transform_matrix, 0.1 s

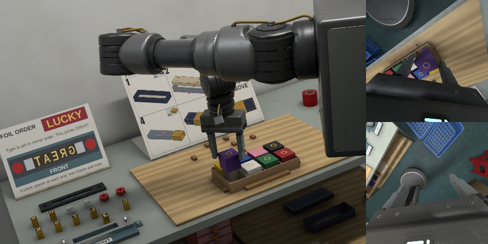R 445 -389 380, 0 0 -100, 0 -100 0, 110. L 319 415 117, 0 0 -100, 20 98 0, 63. Base. Camera -1021 213 832, 89 20 -41, 15 -98 -16
right matrix: 1.000 0.000 0.000 0.445 0.000 -1.000 0.000 -0.389 0.000 0.000 -1.000 0.380; gripper: 0.110
left matrix: -0.979 0.202 -0.003 0.319 0.202 0.979 0.001 0.415 0.003 0.000 -1.000 0.117; gripper: 0.063
base: 0.000 0.000 0.000

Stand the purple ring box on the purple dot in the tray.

right matrix: 1.000 0.000 0.000 0.445 0.000 -1.000 0.000 -0.388 0.000 0.000 -1.000 0.381
left matrix: -0.980 0.201 -0.001 0.322 0.201 0.980 -0.004 0.409 0.000 -0.004 -1.000 0.107; gripper: 0.061
